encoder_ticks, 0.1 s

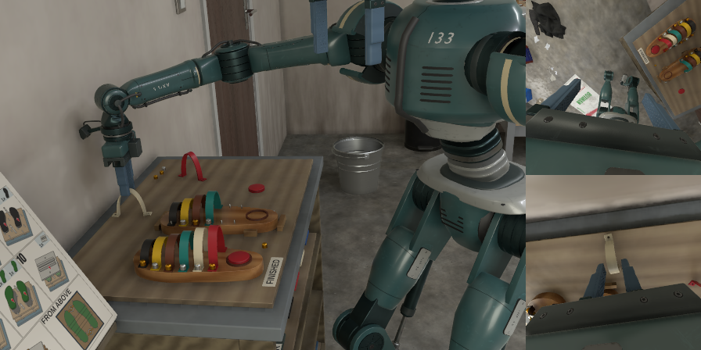R joints 80 45 -85 47 -94 84 -144, 578 -444 83, -1 0 -100, -55 -83 0, 29. L joints 149 31 -116 92 -42 98 -127, 390 146 444, 0 0 -100, 0 -100 0, 110. Torso joints 369. Base. Camera 897 823 605, -43 -82 -38, -87 49 -7
2957,2559,1086,2583,978,3005,405,29,3741,2399,725,3093,1574,3163,599,110,369,0,0,2048

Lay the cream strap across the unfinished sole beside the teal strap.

2956,2559,1086,2586,977,3005,408,29,3741,2399,725,3093,1574,3163,598,110,369,0,0,2048
